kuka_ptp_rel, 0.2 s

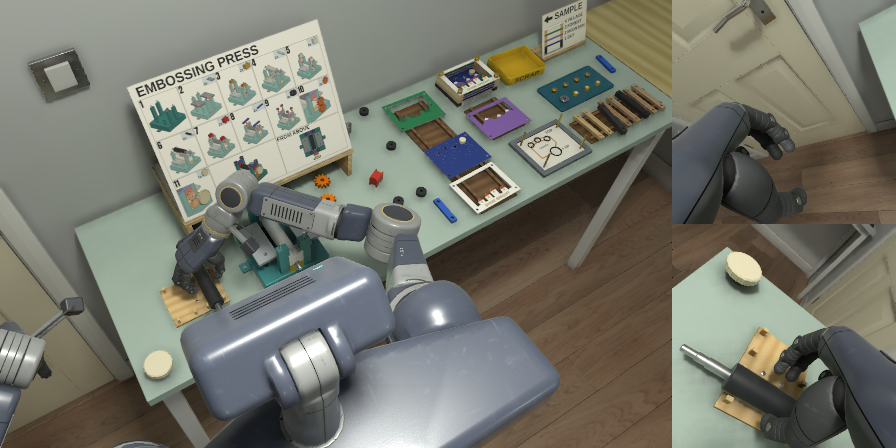R joints 21 67 -75 66 92 -70 -54, 532 -5 48, 0 0 -100, 0 100 0, 42, tips 15 18 125, 24 75 125, 6 76 125, -10 40 66, -22 39 60. L joints 76 85 -71 122 62 -92 60, 432 310 201, 0 0 -100, -94 -35 0, 37, tips 15 -20 124, 24 -72 125, 6 -73 125, -10 -40 66, -21 -39 59. Torso joints 527. Base. Camera -157 84 1124, 51 -30 -81, -51 -86 0

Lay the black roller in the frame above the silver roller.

R: PTP_REL {A1 -0.06, A2 -1.24, A3 -0.25, A4 -0.59, A5 -0.66, A6 0.83, A7 -1.34}
R: GRIP(42.3)
L: GRIP(37.2)
